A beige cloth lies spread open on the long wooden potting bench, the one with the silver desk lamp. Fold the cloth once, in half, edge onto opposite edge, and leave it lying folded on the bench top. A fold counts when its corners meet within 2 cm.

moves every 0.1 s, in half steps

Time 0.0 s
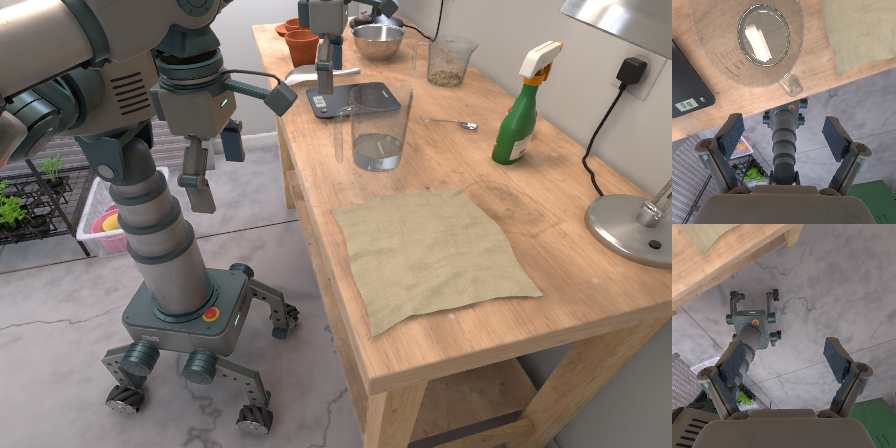C542 R460573351500600500485500401096e405531296 L495569422500600500486500401096e479527499

R497496502 L497498502
B501496500
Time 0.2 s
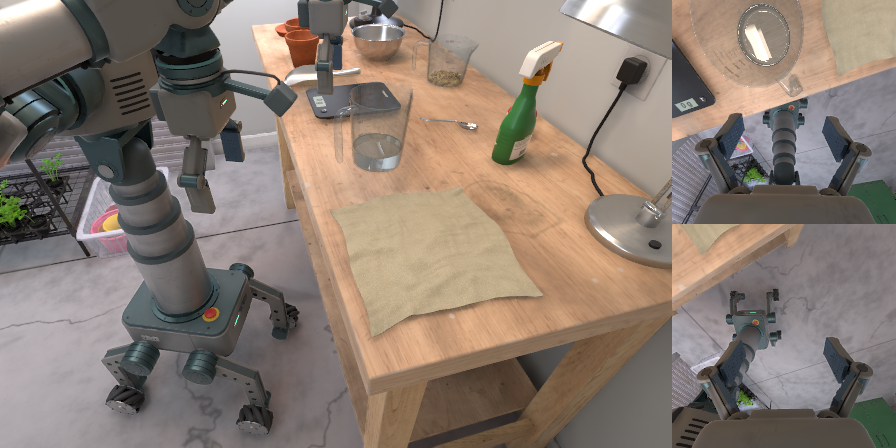C542 R460573351500600500485500401096e405531296 L495569422499600500486500401096e479527499

B505487499
R499498498 B510474498
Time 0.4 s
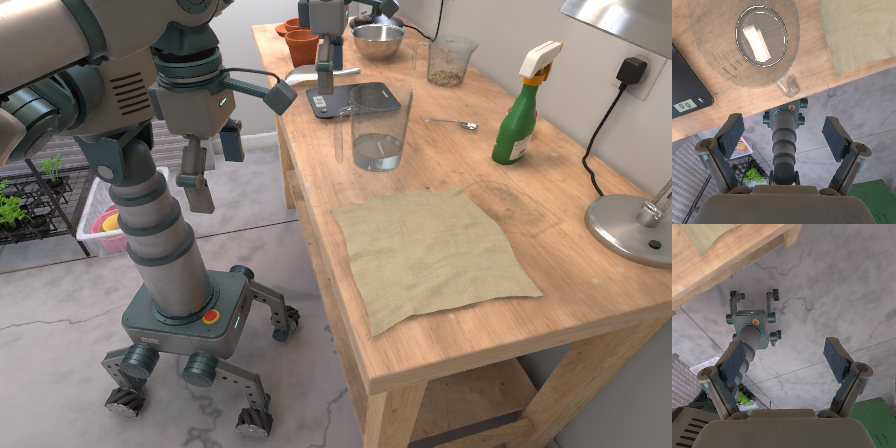C542 R460572350500600499485499401096e406531293 L495569420500600500486500401096e480527496

L500498490 B515462497
R500504483 B519452496
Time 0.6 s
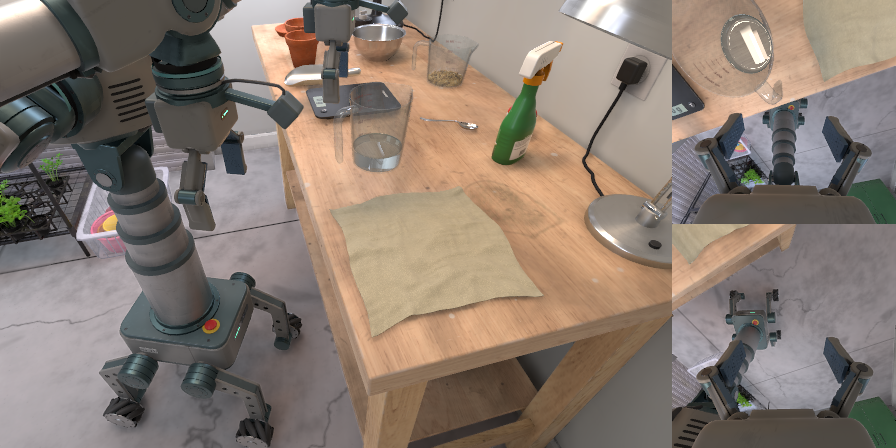C542 R462572340500600499485499401096e407532285 L498569410499600499486499401096e482527487

B521446495
B522444495
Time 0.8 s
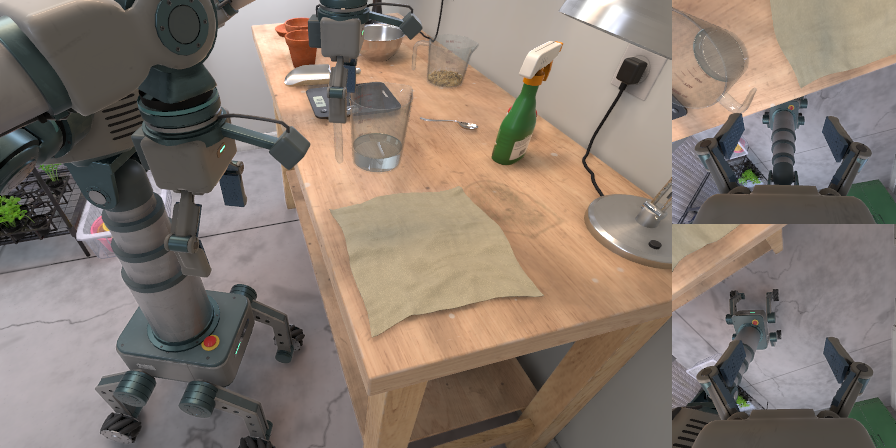C542 R464573324500600500484500401096e408532272 L501569393499600500485500401096e486527473

L497496500 B522444495
B521448495
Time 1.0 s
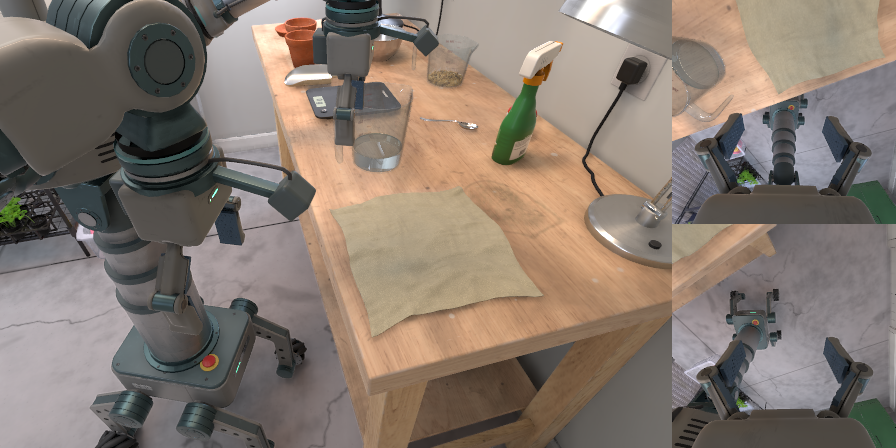C542 R466573309500600501483501401096e410532258 L503569379500600501484501401096e489527459

B519455496
B515464497
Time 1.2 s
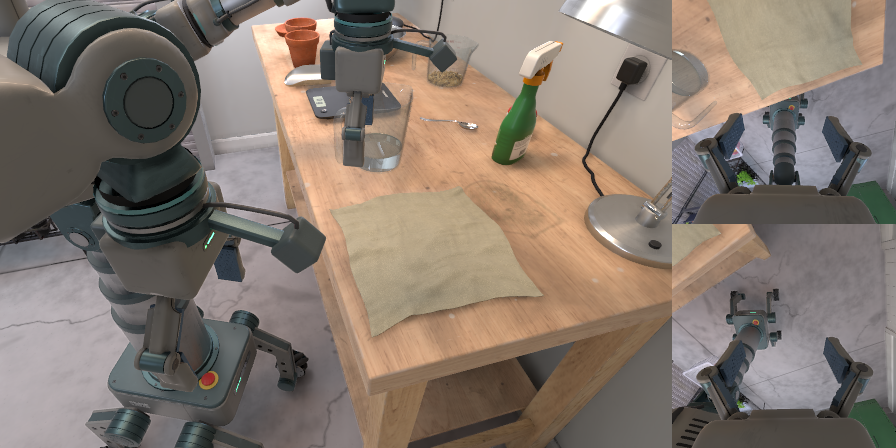C542 R468573298500600501483501402096e412531248 L506569367499600501483501401096e492527449

B510474498
B506486498
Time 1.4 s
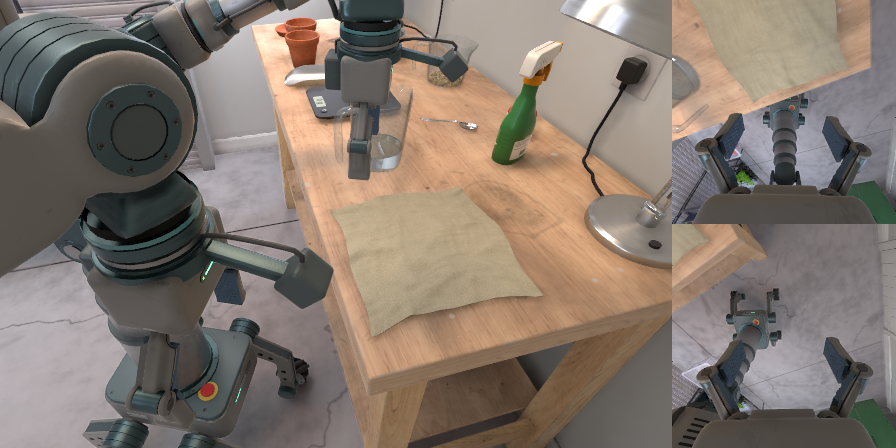C542 R469573293500600501482501402096e414531241 L507569362499600501483501401096e493527443

hold
hold
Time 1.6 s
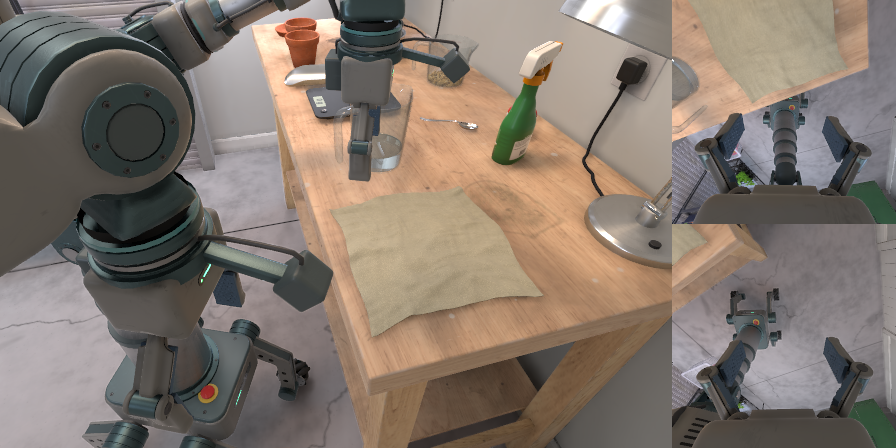C542 R469573293500600501482501402096e415530241 L507569363499600501483501401096e494527443

hold
hold
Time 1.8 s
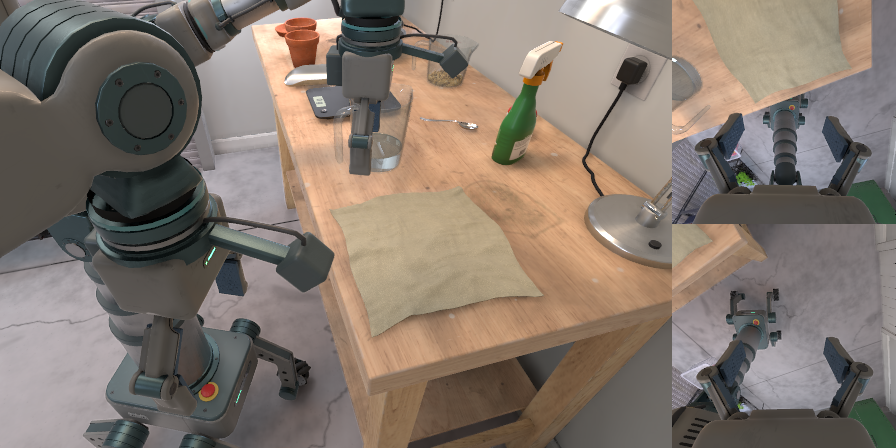C542 R470572296500600500482500402096e415530241 L507569365499600500483500401096e494527443

hold
hold
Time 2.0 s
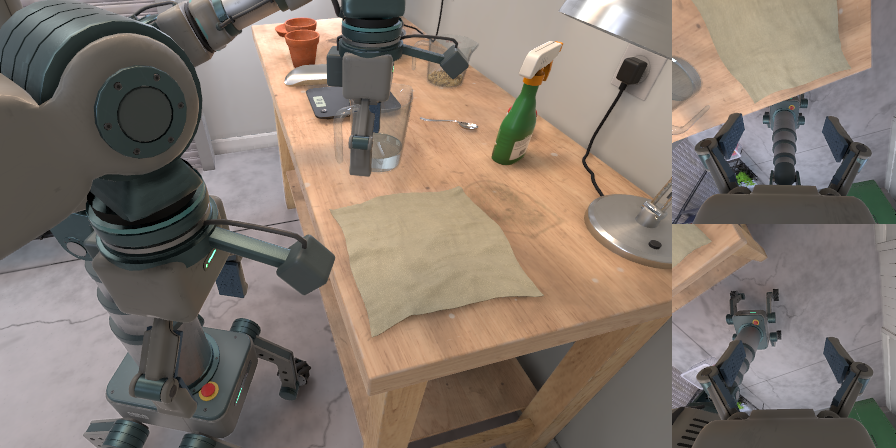C542 R469573295500600500482500402096e414531240 L507569364499600500483500401096e494527442

hold
hold
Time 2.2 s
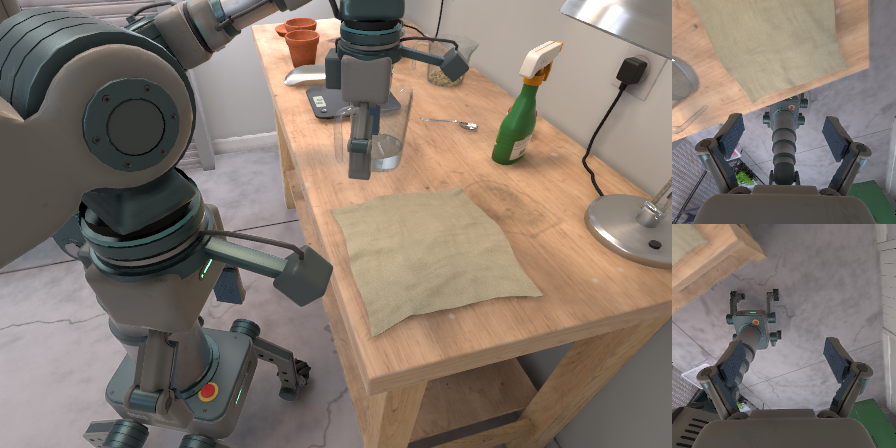C542 R469573293500600501482500402096e413531240 L507569362499600501483501401096e494527440

hold
hold
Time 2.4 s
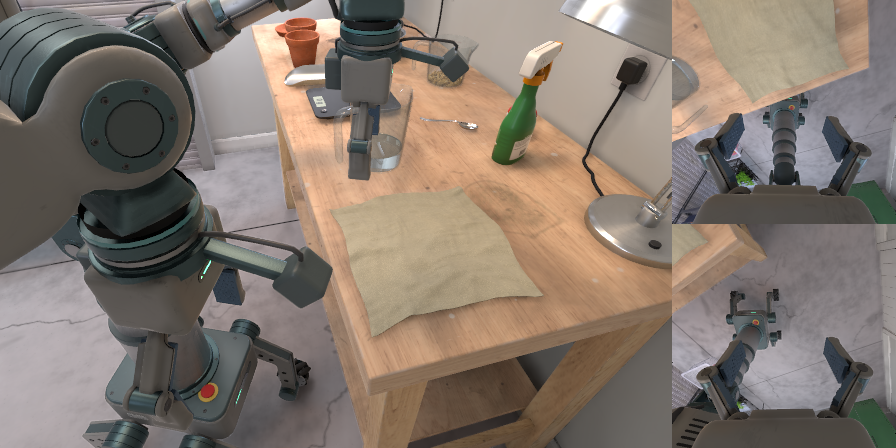C542 R469573293500600500482500402096e413531240 L507569363499600501483501401096e494527440

R509504513500496497460 L515506497499496496460 B500500500
R521514522501492494460 L533516488500494490460
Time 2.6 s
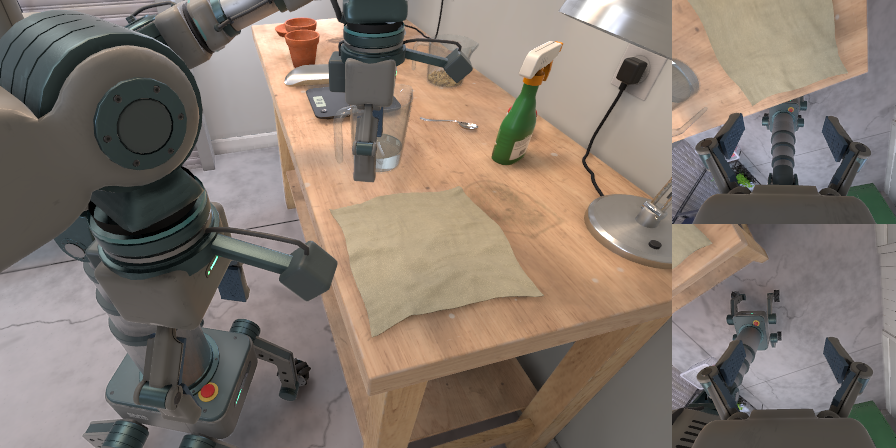C542 R471574295501600501484501401093e414531240 L509570362502600501485501401092e494527440

R536524533499488491460 L554528479501490487460
R546530544499486488460 L569534473500486483460
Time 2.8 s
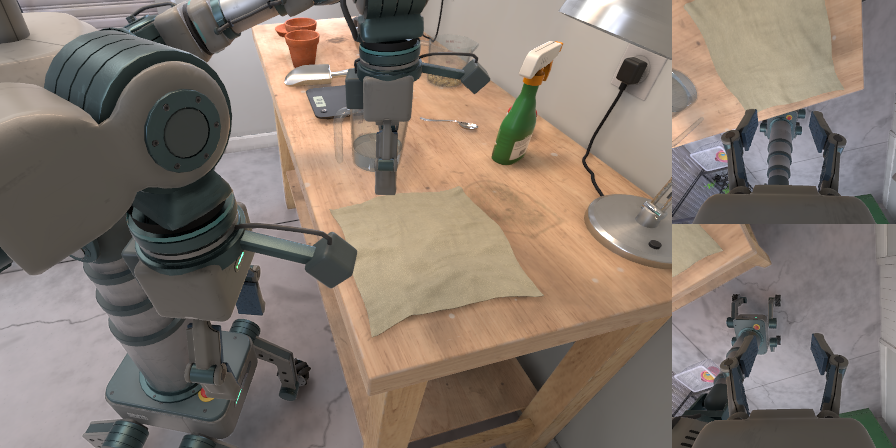C542 R475577299504600500489501401059e418531241 L516574359507600501489502401056e495528437

R549532548501484487460 L576538473500484480460
R549532548502484486472e549494524 L577538470499484478474
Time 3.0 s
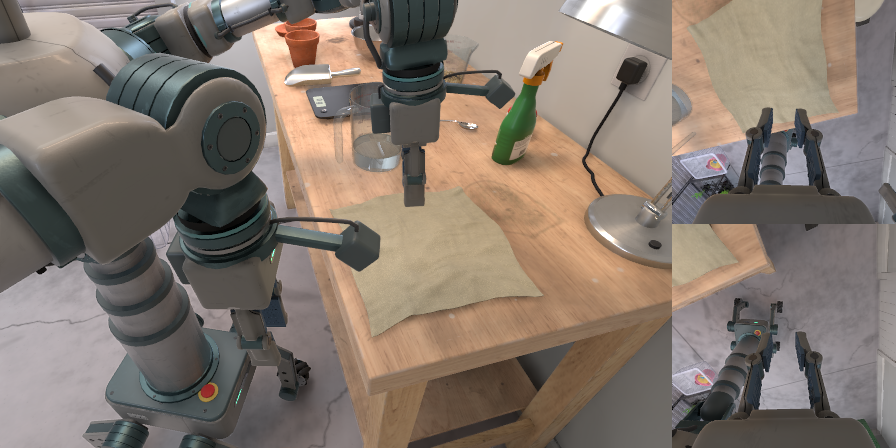C542 R481581304509600501495501400024e423530243 L525578355514599503496503400021e495530432

R550532550501482484500 L577536470498484477500
R550532550501482484500 L578536469498484477500
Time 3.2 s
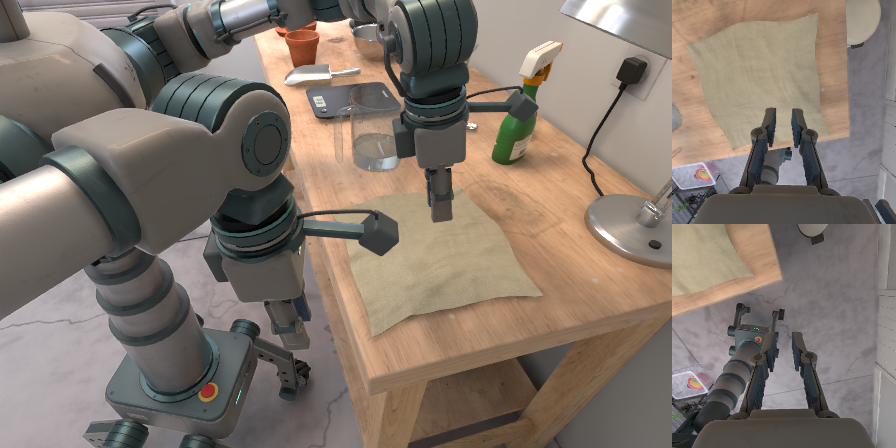C542 R487585309514599502502501400021e429529246 L533583352521598504502503400020e496532427

R550534550501484484500 L580538470499484478500
R550534550500484486500 L580538470499484478500
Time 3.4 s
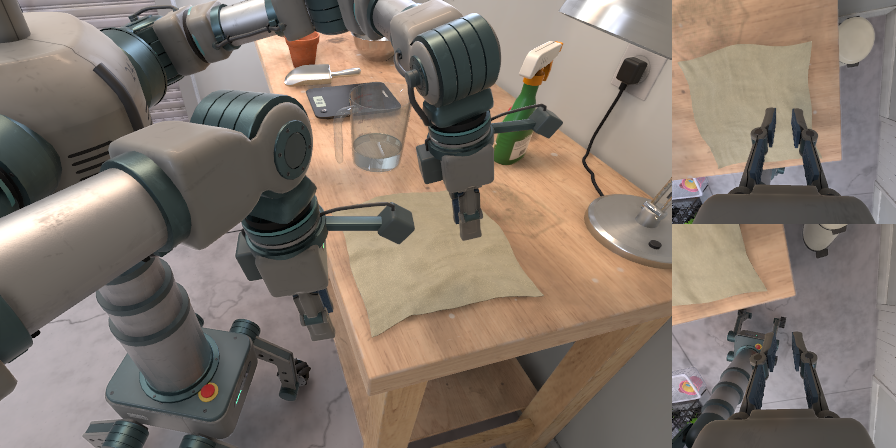C542 R493589314519598503508501400020e434530249 L542587348528596506509503400020e496535421

R550534550501482487500 L578540472499484478500
R551534547502482486500e545508529 L574540472499484478500
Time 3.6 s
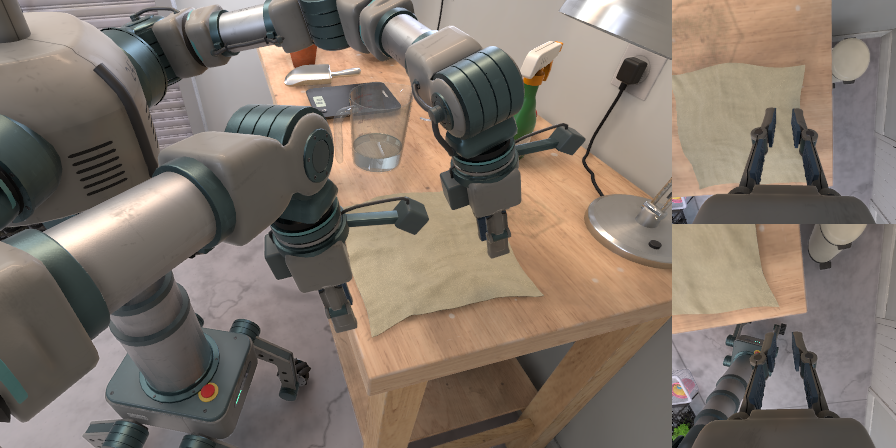C542 R499593319522597504515501401021e440531252 L551592345534594508515503401020e496538415

R546534541502484486500e539508527 L569538476499486478500
R538530537501486487500e536514523 L560534481499488481500
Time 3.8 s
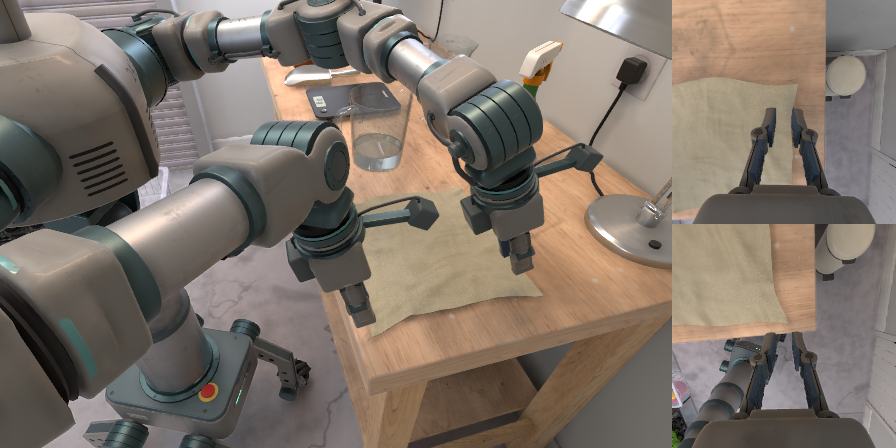C542 R504598323526596506520501402020e445531255 L558597342540591510520502402020e495542408

R527522527500490490500e529520516 L542526487498492484500
R517512517500494493500e516512508 L525518494497494490500
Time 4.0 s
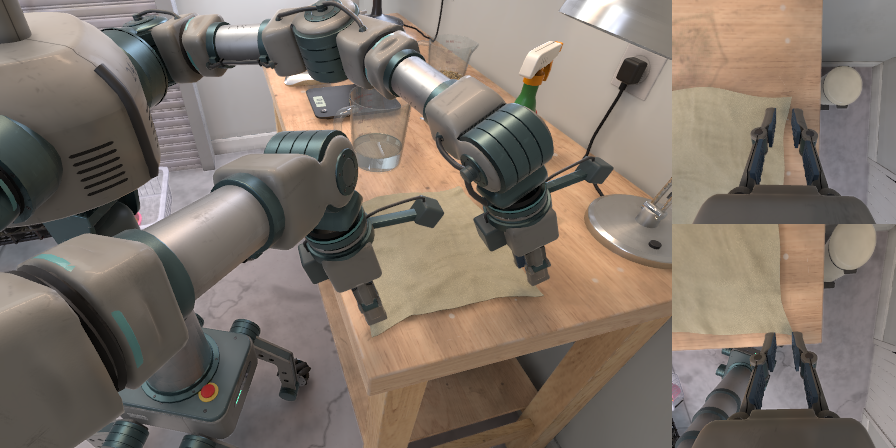C542 R507600325529595507524500403020e448533257 L563600341544589511523500403020e494546403

R506504508
R501498504 L500498503
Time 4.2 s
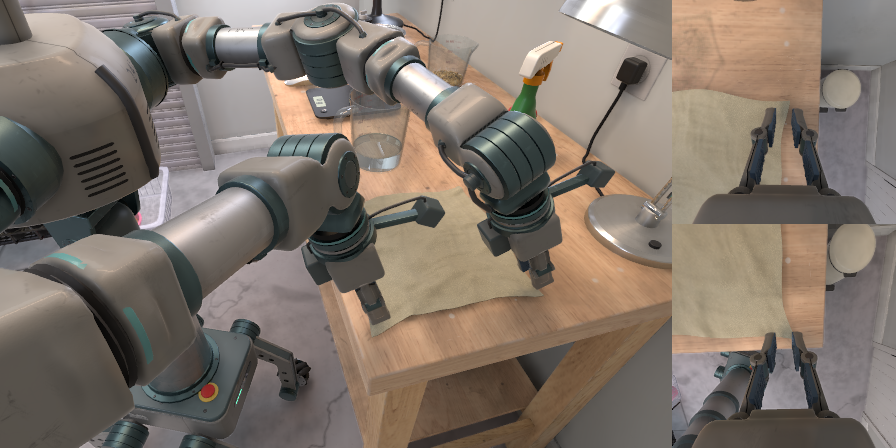C542 R507601326530595507524499403020e449533258 L564600341545589511524500403020e494547401

hold
hold
hold
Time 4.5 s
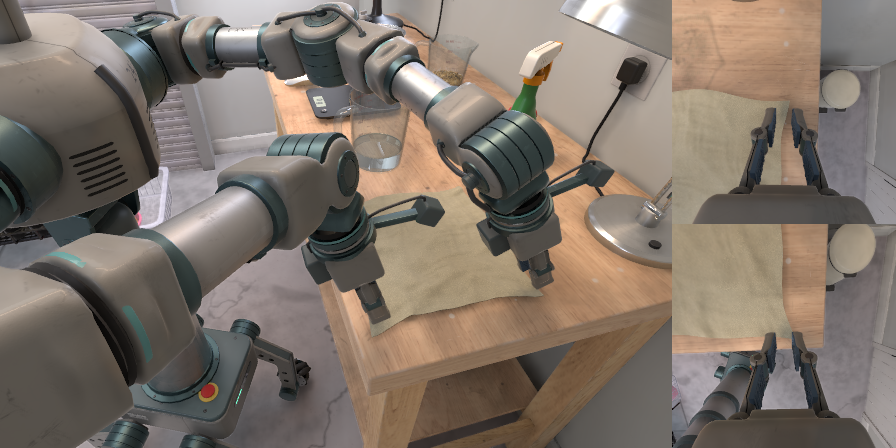C542 R507600326530595507524500403020e449533258 L564600341545589511524500403020e494547402

hold
R497496502 L496496505
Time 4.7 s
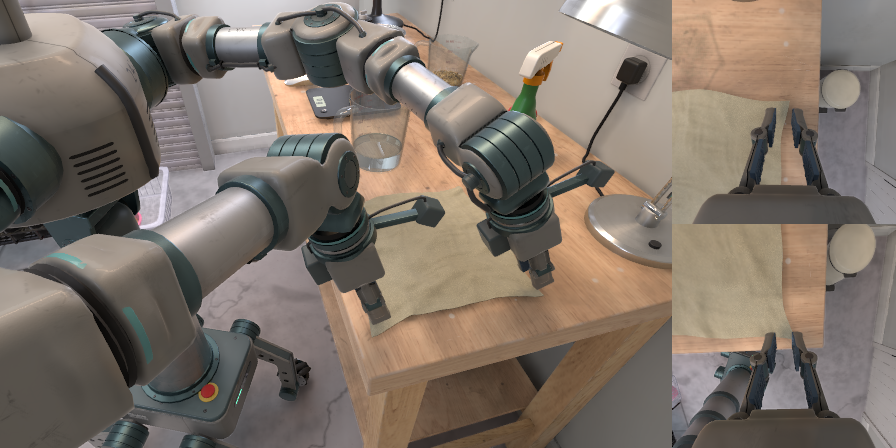C542 R507601326530595507524500403020e449533258 L564600341545589511524500403020e494547402

R497494502 L495494506
hold
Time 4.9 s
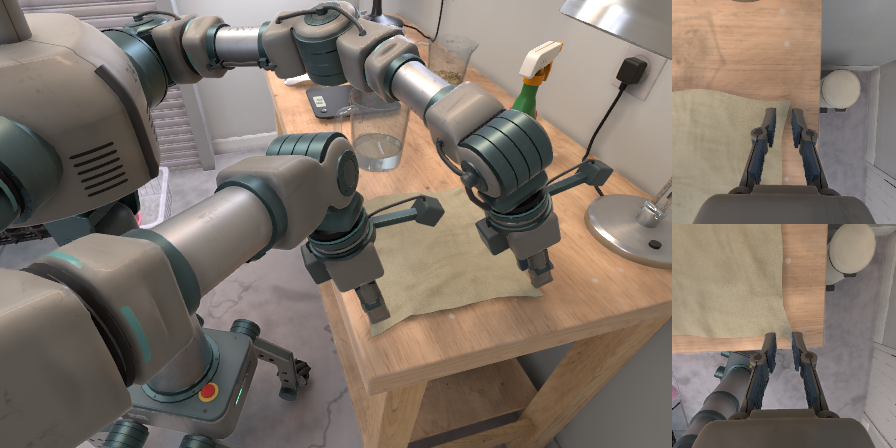C542 R507600326530595507524500403020e448533258 L563600341545589511524499403020e494547402

R498496504
hold
hold
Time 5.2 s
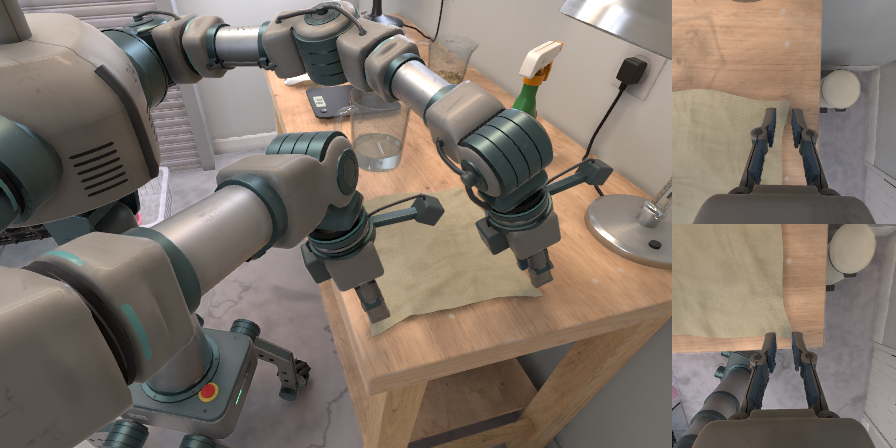C542 R507600326530595507524500403020e449533258 L563600341545589511524499403020e494546402

R510504503 L500506507
R521512502 L504518512
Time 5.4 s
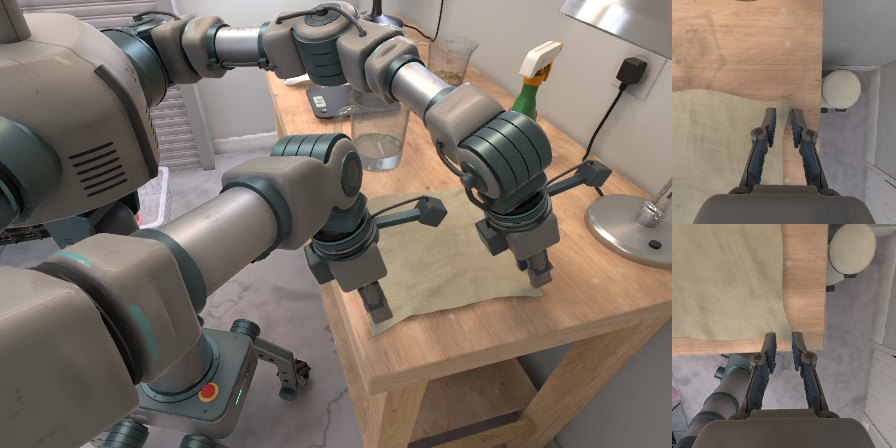C542 R509601326530595507524500403020e449533258 L564601342545589511524500403020e494547403

R524528503 L505530511
R517540503 L503536508
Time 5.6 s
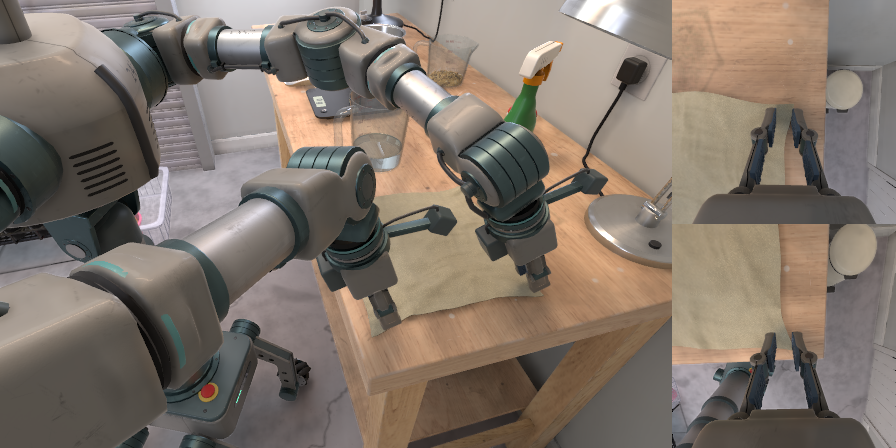C542 R512605326530595507524500403021e451535259 L565606342545589511524500403020e495549403

R507536503 L498530504
R500526503 L497520502
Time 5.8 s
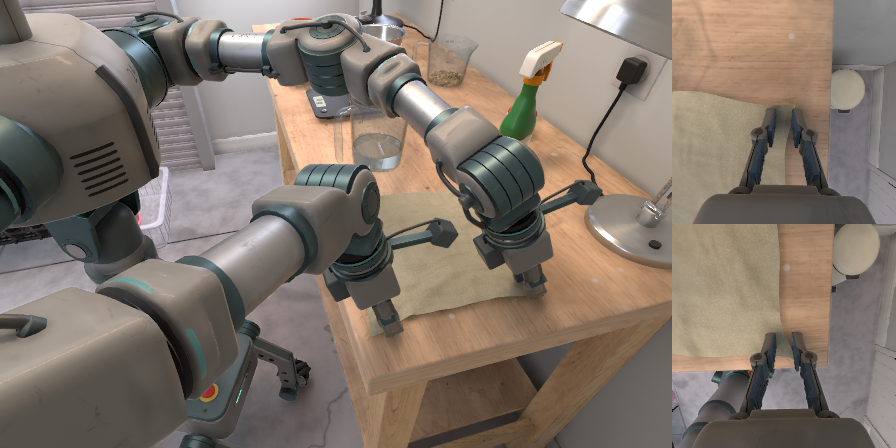C542 R512609326530595507524500403020e452537260 L565609342545589511524500403020e495551403

R497520502 L497516502
R498516501 L495516503
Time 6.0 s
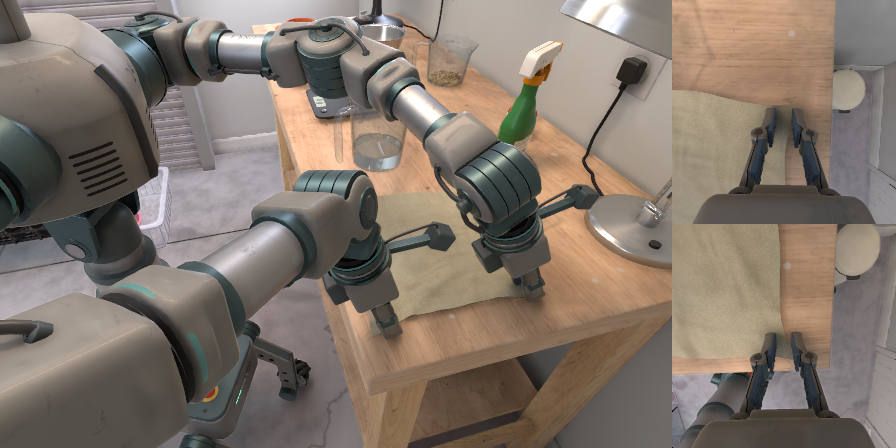C542 R512610326530595507524500403020e453538260 L565610342546588511524499403020e495552403

R498516501 L497512502500500500500
R499516498
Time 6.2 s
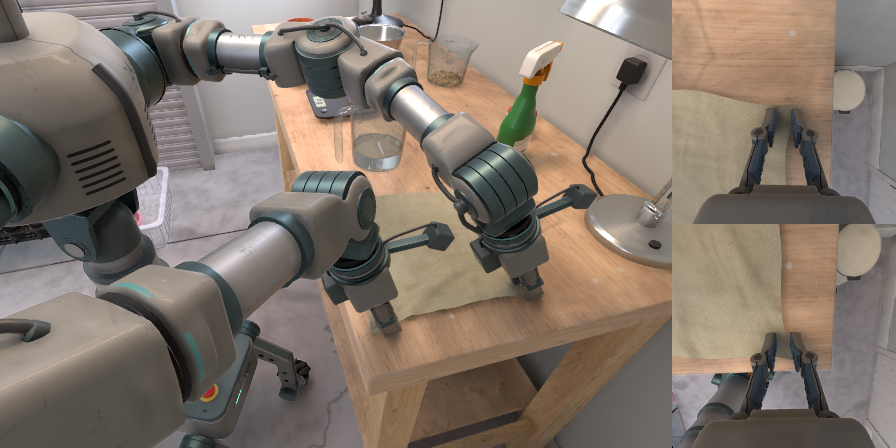C542 R512610327531595508524500403020e453539260 L564610343546588511524499403020e495552403

hold
hold
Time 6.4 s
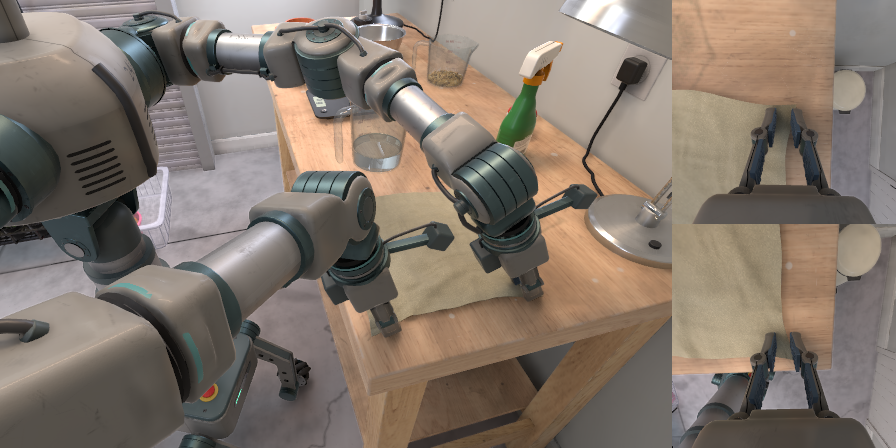C542 R512610327531595508524500403020e453539259 L564610343546588511524500403020e495552402

R498510501498500501492 L498508504500500503492
R498504504498500501490 L497504507498500501490
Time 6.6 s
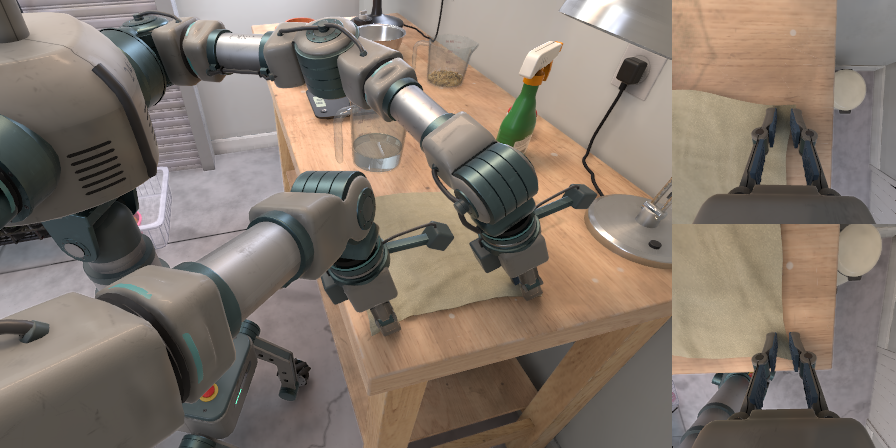C542 R512610327531595508524501403012e453539259 L564610343546588511524500403014e495552402

R496502505498500501491 L497502510500500500490
R497504507498500501495 L497502510500500500495
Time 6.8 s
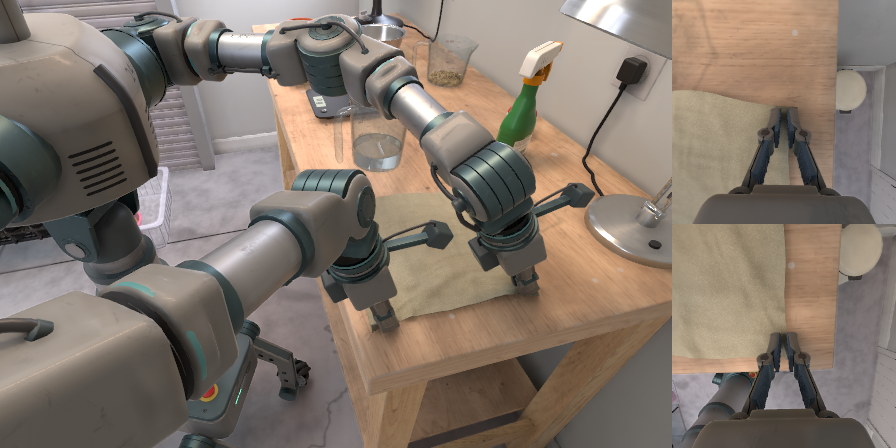C542 R512610328530595508524500403006e453539260 L564610344546588511524500403006e495552404

R496504508 L497502510
R496502508 L495502511
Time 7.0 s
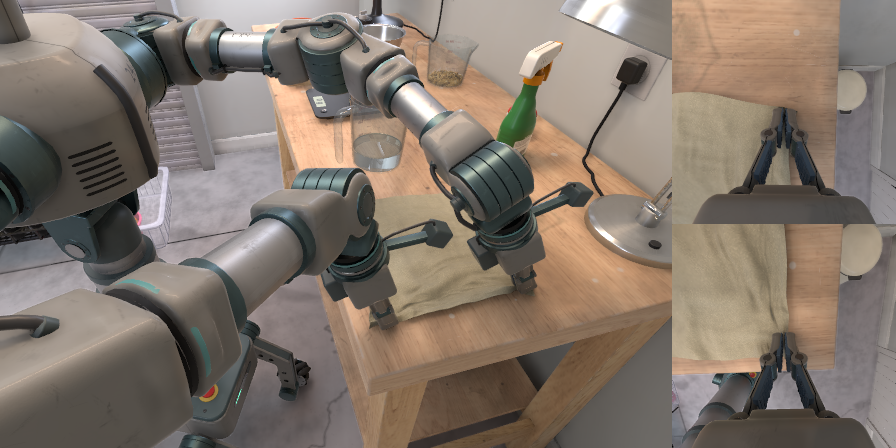C542 R512610328530595508524500403003e453539260 L564610344546588511524500403002e495551405

R496502508 L497502510
L499500508
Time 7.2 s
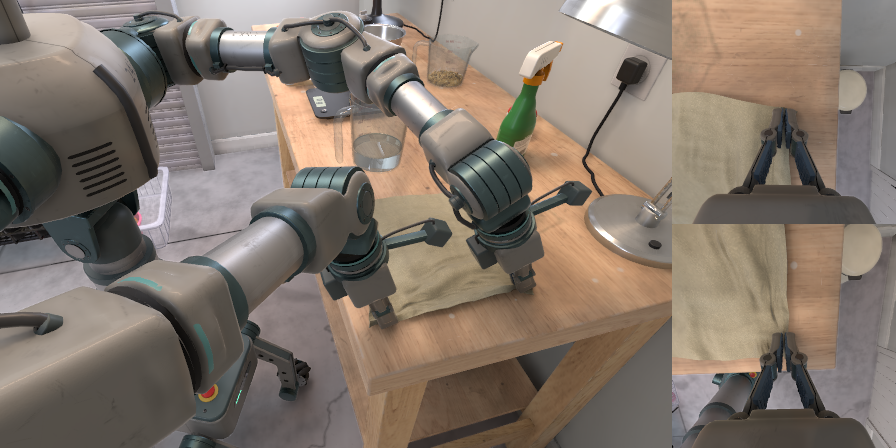C542 R512610328530595507524500403003e454538260 L564610345546588511524499403002e496551406

R496494508 L497492510
R495484513498500501500 L498482514
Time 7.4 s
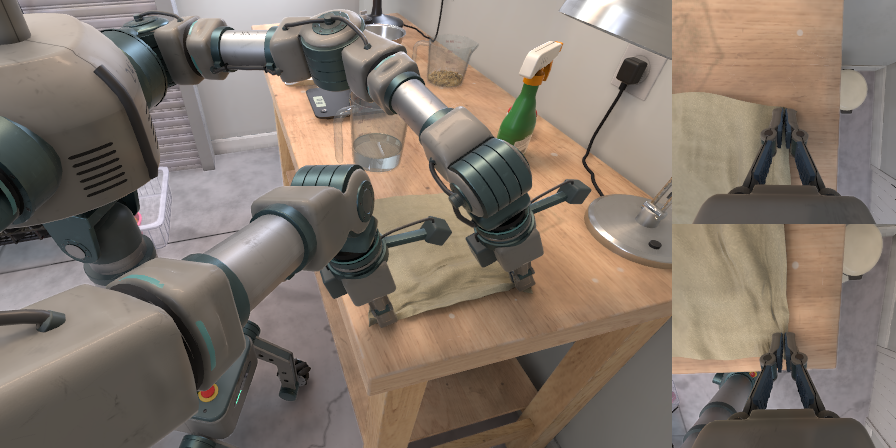C542 R512610329530595507524500403003e454538261 L564610345546588511524500403002e496551407

R491470526497500500500 L494468526498500501500
R486458535496500498500e511470526 L489458537
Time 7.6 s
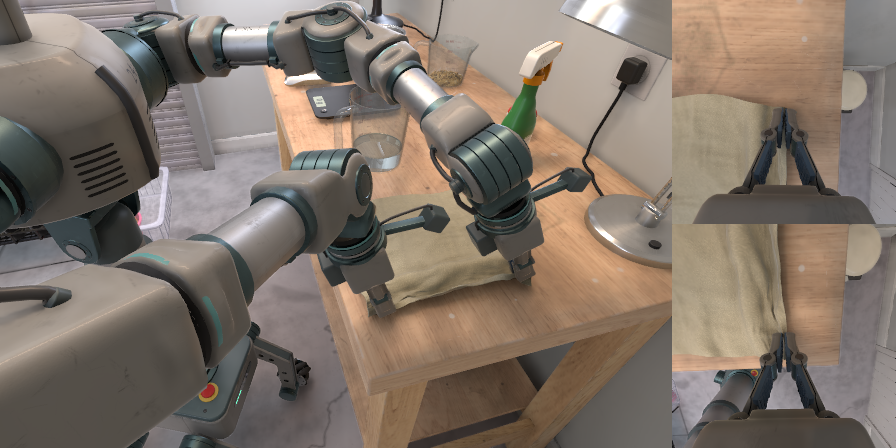C542 R511606332530595506524499403003e455537262 L563606348545588511524499403002e497548410

R484454543496500498500 L488456545497500500500
R485458545496500501500 L488458545
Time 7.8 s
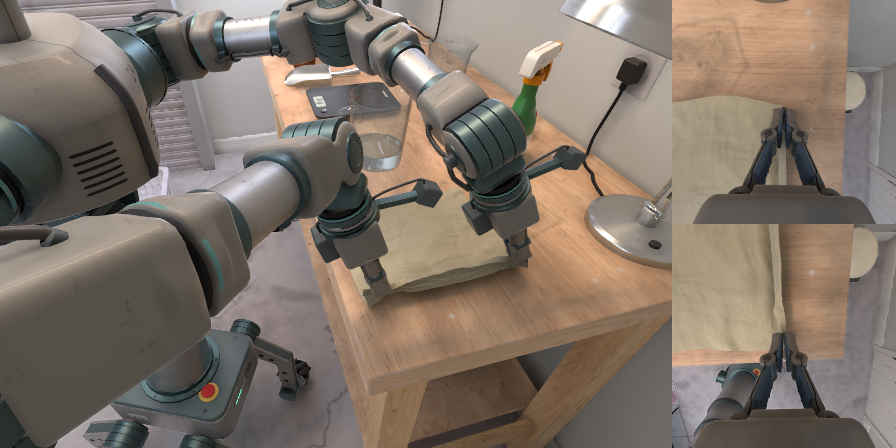C542 R509602337531595505524497403003e456532266 L562602353546588510524498403002e498545416

R487468536 L491468539
R491478526 L495476528e498484521
